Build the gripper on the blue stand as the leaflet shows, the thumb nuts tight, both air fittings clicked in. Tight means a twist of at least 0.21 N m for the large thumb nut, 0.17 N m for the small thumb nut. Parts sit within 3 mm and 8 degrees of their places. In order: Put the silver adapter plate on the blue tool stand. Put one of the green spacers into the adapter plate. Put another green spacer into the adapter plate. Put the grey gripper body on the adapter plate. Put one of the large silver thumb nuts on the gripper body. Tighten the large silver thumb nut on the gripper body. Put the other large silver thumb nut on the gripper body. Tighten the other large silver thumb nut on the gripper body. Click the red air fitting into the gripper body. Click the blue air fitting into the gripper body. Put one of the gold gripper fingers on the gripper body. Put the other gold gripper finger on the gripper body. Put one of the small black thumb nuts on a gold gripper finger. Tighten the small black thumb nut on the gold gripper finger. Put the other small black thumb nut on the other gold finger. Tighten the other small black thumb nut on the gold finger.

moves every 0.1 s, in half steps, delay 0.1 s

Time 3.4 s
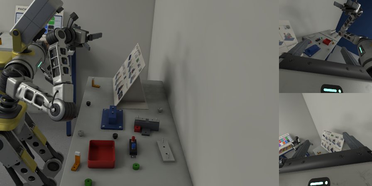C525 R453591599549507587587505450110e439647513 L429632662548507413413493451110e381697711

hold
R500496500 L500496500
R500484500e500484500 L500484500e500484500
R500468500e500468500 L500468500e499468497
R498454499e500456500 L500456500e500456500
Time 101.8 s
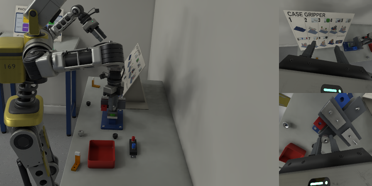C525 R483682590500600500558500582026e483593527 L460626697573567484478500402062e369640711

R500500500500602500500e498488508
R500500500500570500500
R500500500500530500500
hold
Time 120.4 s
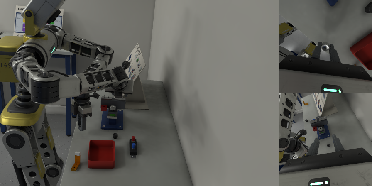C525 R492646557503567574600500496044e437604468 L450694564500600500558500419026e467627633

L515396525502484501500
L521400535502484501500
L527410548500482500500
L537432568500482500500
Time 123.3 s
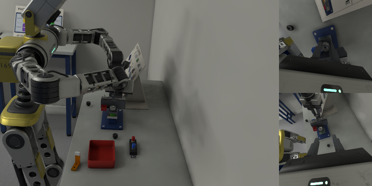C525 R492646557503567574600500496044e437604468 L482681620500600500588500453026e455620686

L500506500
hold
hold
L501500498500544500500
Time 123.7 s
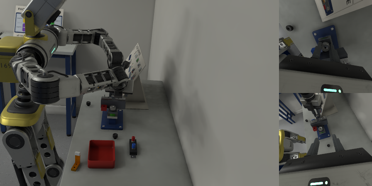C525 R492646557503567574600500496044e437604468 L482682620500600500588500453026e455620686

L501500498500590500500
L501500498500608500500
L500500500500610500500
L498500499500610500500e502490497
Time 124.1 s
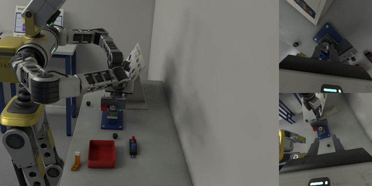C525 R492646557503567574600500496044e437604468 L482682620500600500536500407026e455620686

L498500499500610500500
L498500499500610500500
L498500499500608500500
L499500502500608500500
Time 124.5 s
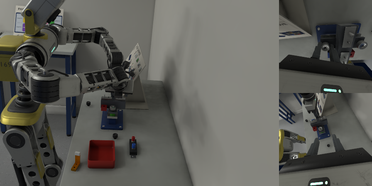C525 R492646557503567574600500496044e437603468 L482682619500600500467500406026e455618686

L499500502500610500500
L499500502500610500500e501486503
L499500502500610500500
L499500502500610500500
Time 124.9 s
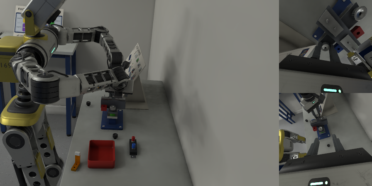C525 R492647557503567574600500496044e437604468 L482682619500600500409500458026e456617686

L499500502500610500500
L501500503500610500500
L501500503500610500500
L501500503500608500500
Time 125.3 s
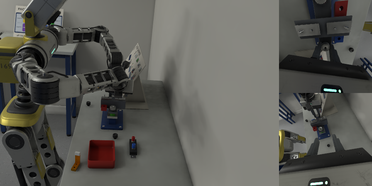C525 R492646557503567574600500496044e437605468 L482682619500600500407500537026e456616686

L501500503500608500500e500490500
L501500503500610500500
L501500503500610500500
L502500501500610500500
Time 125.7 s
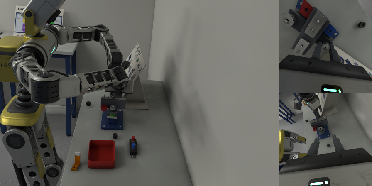C525 R492646557503567574600500496044e437604468 L482682620500600500462500593026e456615686

L502500501500610500500
L502500501500610500500
L502500501500608500500
L503500499500608500500e504488498
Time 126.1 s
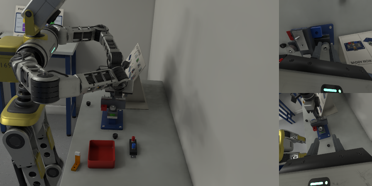C525 R492646557503567574600500496044e437604468 L482682620500600500549500587026e455615686

L503500499500602500500
L503500499500566500500
L503500499500526500500
hold
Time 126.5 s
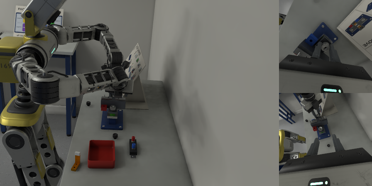C525 R492646557503567574600500496044e437605468 L482682620500600500584500554026e456613686

hold
L501500498500498500510
L501500498500498500509
hold
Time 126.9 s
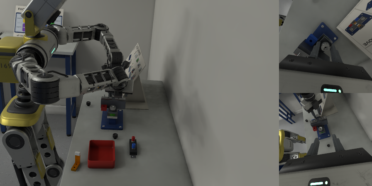C525 R492646557503567574600500496044e437604468 L482682620500600500585500553036e456613686

L500500500
L500500500500492500500
L500500500500456500500
L500500500500418500500
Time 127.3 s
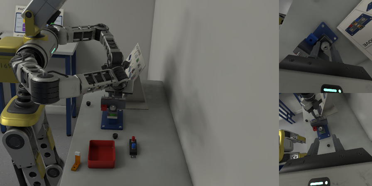C525 R492646557503567574600500496044e437604468 L482682620500600500581500558035e456613685

L498500499500398500500
L498500499500394500500
L500500500500392500500
L500500500500392500500
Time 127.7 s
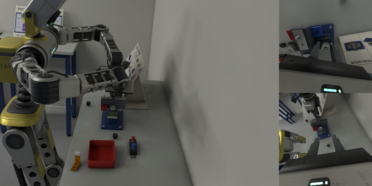C525 R492646557503567574600500496044e437604468 L482682620500600500511500599035e456615686

L500500500500392500500e500498500
L500500500500394500500
L500500500500394500500
L500502500500392500500
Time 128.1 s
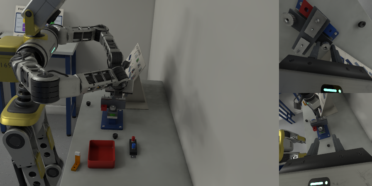C525 R492646557503567574600500496044e437604468 L482682620500600500445500584035e456615686

L500500500500392500500
L500500500500394500500
L500500500500394500500
L500500500500392500500e499502502
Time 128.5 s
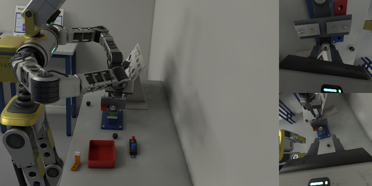C525 R492646557503567574600500496044e437604468 L482682620500600500402500520035e455616686

L500500500500392500500
L500500500500394500500
L500500500500394500500
L500500500500392500500e500500500
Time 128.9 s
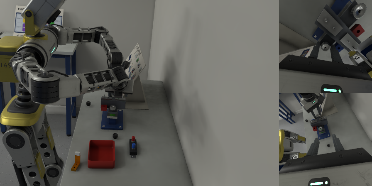C525 R492646557503567574600500496044e437604468 L482682620500600500422500437035e455618686

L500500500500392500500
L500500500500394500500
L500500500500394500500
L500500500502392501500
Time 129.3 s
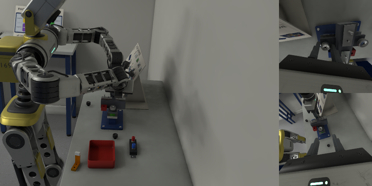C525 R492646557503567574600500496044e437604468 L482682620500600500480500402035e455618686

L500500500502392501500
L500500500500394500500e500498500
L500500500500394500500
L500500500500392500500
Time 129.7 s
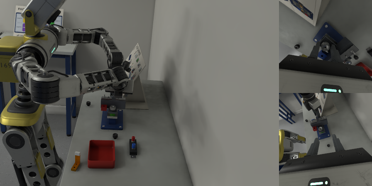C525 R492646557503567574600500496044e437604468 L482682620500600500555500417035e455619686

L500500500500392500500
L500500500500400500500
L500500500500436500500
hold
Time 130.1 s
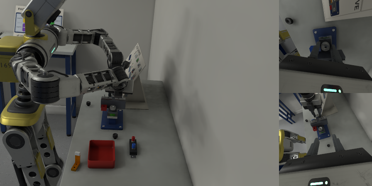C525 R492646557503567574600500496044e437604468 L482682620500600500597500476035e455621686

hold
hold
L500500500500500500465
hold
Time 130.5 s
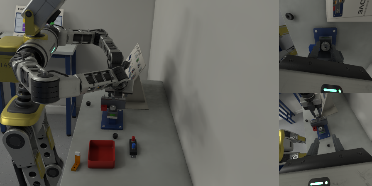C525 R492646557503567574600500496044e437604468 L482682620500600500598500480030e455621686

L500500500
hold
L500500500500524500500
L500500500500566500500
L500500500500596500500
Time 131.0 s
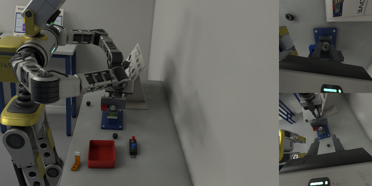C525 R492646557503567574600500496044e437604468 L482682620500600500595500468027e455621686

L500500500500604500500
L500500500500606500500e502486501
L500500500500606500500
L500500500500606500500
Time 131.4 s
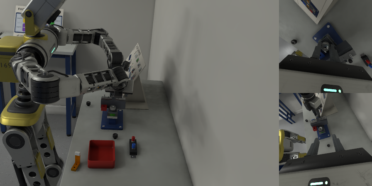C525 R492646557503567574600500496044e437604468 L482682620500600500554500416027e455620686

L500500500500606500500
L500500500500606500500
L500500500500608500500
L500500500500608500500
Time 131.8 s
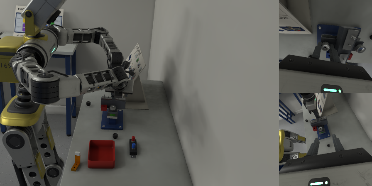C525 R492646557503567574600500496044e437604468 L482682620500600500480500402027e455619686

L500500500500606500500e501492498
L500500500500606500500
L500500500500606500500
L500500500499606502500
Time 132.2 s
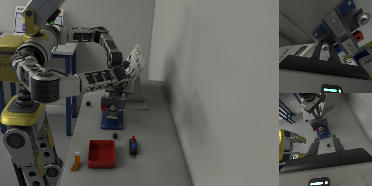C525 R492646557503567574600500496044e437603468 L482682620500600500416500445027e455617686

L500500500499606502500
L500500500500606500500
L500500500500608500500e502492497
L500500500499608502500
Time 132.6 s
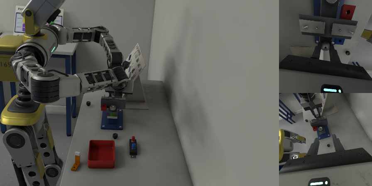C525 R492646557503567574600500496044e437603468 L482682620500600500402500520027e455617686

L500500500499606502500
L500500500500606500500
L500500500500606500500
L500500500500606500500
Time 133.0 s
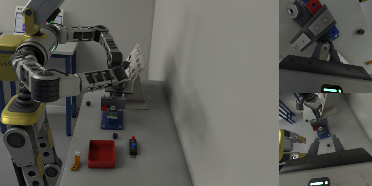C525 R492646557503567574600500496044e437603468 L482682620500600500445500583027e455616686

L500500500500606500500
L500500500500608500500
L500500500500608500500e504490498
L500500500500606500500
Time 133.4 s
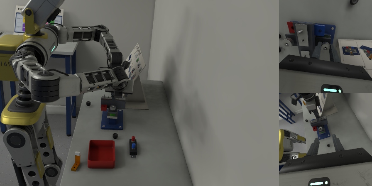C525 R492646557503567574600500496044e437604468 L482682620500600500529500596027e456614685

L500500500500606500500
L500500500500584500500
L500500500500542500500
hold
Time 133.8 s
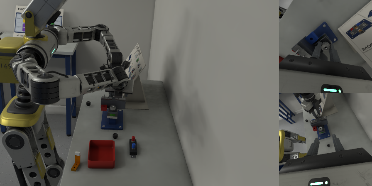C525 R492646557503567574600500496044e437605468 L482682620500600500580500561027e456614685

hold
L500500500500500500510
L500500500500500500508
hold
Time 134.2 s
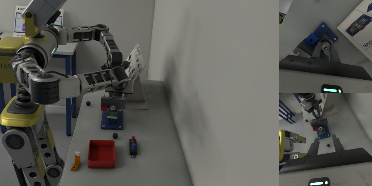C525 R492646557503567574600500496044e437605468 L482682620500600500583500556035e456614685

hold
L500500500500492500500
L500500500500456500500
L500500500500418500500
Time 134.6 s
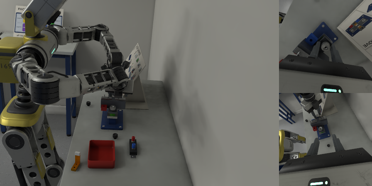C525 R492646557503567574600500496044e437605468 L482682620500600500579500561035e456614686

L500500500500398500500
L500500500500394500500
L500500500500394500500
L500500500500394500500e501498498
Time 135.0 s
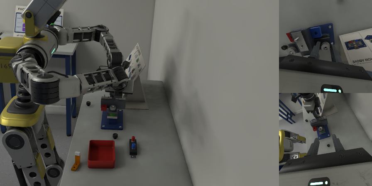C525 R492646557503567574600500496044e437605468 L482682620500600500527500596035e456615686

L500500500500394500500
L500500500500394500500
L500500500500394500500
L500500500500394500500
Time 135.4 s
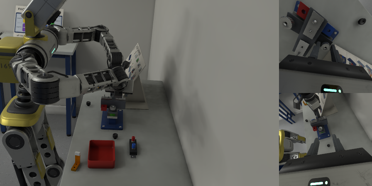C525 R492646557503567574600500496044e437605468 L482682620500600500452500587035e456615686

L500500500500394500500
L500500500500394500500e501498498
L500500500500394500500
L500500500500394500500
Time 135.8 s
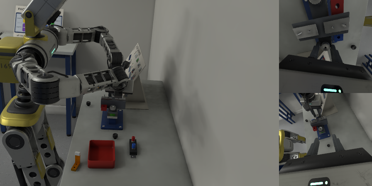C525 R492646557503567574600500496044e437605468 L482682620500600500404500528035e456616686

L500500500500392500500
L500500500500392500500
L500500500500394500500
L500500500500394500500e500500500
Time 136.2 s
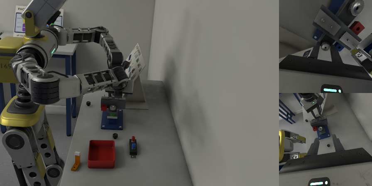C525 R492646557503567574600500496044e437605468 L482682620500600500412500452035e455618686

L500500500500394500500
L500500500500394500500
L500500500502394501500
L500500500502394501500
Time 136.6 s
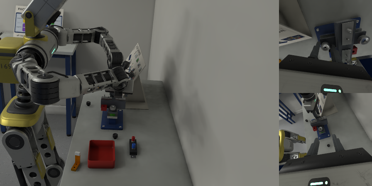C525 R492646557503567574600500496044e437605468 L482682620500600500472500404035e455618686

L500500500500394500500
L500500500501394498500
L500500500500394500500e500498500
L500500500500394500500
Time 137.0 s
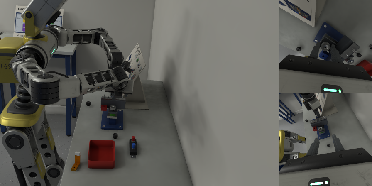C525 R492646557503567574600500496044e437605468 L482682620500600500547500412035e455620686

L500500500500394500500
L500500500500402500500
L500500500500438500500
L500500500500476500500
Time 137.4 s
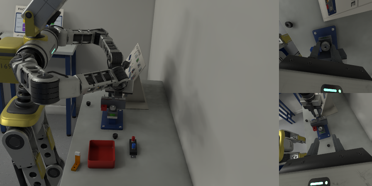C525 R492646557503567574600500496044e437605468 L482682620500600500595500469035e455620686

hold
hold
L500500500500500500465
hold
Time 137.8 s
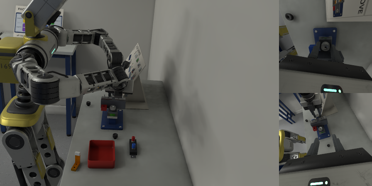C525 R492646557503567574600500496044e437605468 L482682620500600500598500479035e455621686

hold
hold
L500500500500508500500
L500500500500544500500
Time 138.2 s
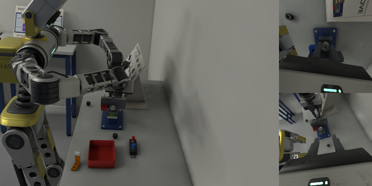C525 R492646557503567574600500496044e437605468 L482682620500600500597500477026e455621686

L500500500500584500500
L500500500500602500500
L500500500500606500500
L500500500500606500500e502486501
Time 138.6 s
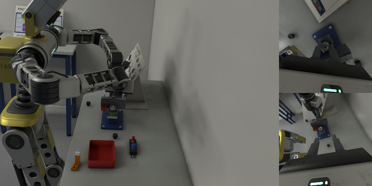C525 R492646557503567574600500496044e437605468 L482682620500600500569500428026e455620686

L500500500500606500500
L500500500500606500500
L500500500500606500500
L500500500500608500500
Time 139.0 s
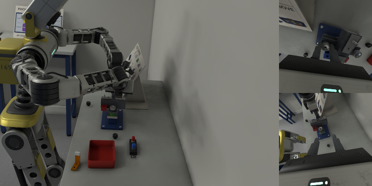C525 R492646557503567574600500496044e437606468 L482682620500600500498500400026e455619686

L500500500500608500500
L500500500500606500500e501492498
L500500500500606500500
L500500500500606500500
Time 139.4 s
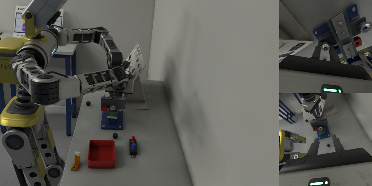C525 R492646557503567574600500496044e437605468 L482682620500600500428500431026e455618686

L500500500500606500500
L500500500500606500500
L500500500500606500500
L500500500500608500500e502492497
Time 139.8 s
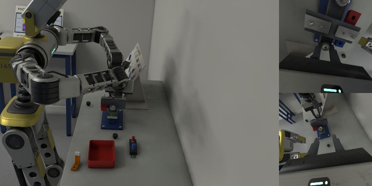C525 R492646557503567574600500496044e437605468 L482682620500600500401500511026e455617686

L500500500500608500500
L500500500499606502500
L500500500499606502500
L500500500500606500500
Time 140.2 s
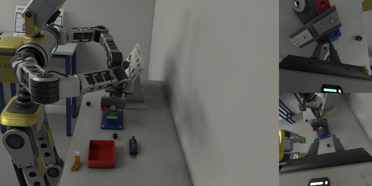C525 R492646557503567574600500496044e437604468 L482682620500600500430500572026e456616686

L500500500500606500500
L500500500500606500500e503488499
L500500500500608500500
L500500500500608500500
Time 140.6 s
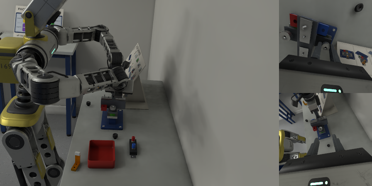C525 R492646557503567574600500496044e437605468 L482682620500600500501500600026e456615685

L500500500500606500500
L500500500500606500500
L500500500500600500500
L500500500500562500500
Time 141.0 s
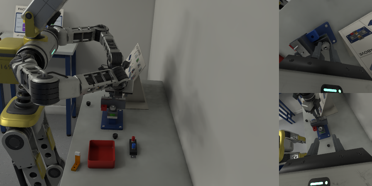C525 R492646557503567574600500496044e437605468 L482682620500600500571500570026e456615685

L500500500500524500500
hold
hold
L500500500500498500510
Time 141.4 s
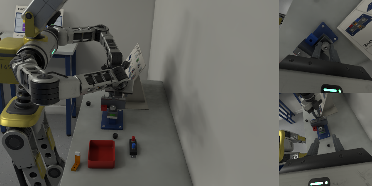C525 R492646557503567574600500496044e437605468 L482682620500600500583500556026e456615685

L500500500500498500509
L500500500500492500500
L500500500500458500500
L500500500500418500500e500496500
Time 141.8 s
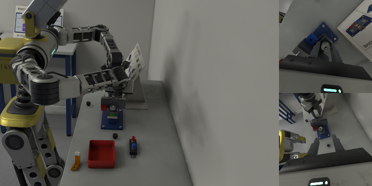C525 R492646557503567574600500496044e437605468 L482682620500600500580500561035e456615685

L500500500500398500500
L500500500500394500500
L500502500500394500500
L500500500500394500500
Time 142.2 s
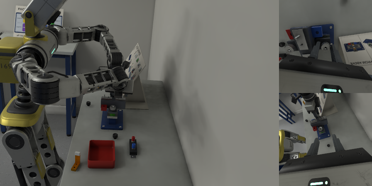C525 R492646557503567574600500496044e437605468 L482682620500600500518500598035e456615685

L500500500500394500500
L500500500500392500500e501498498
L500500500500392500500
L500500500500394500500
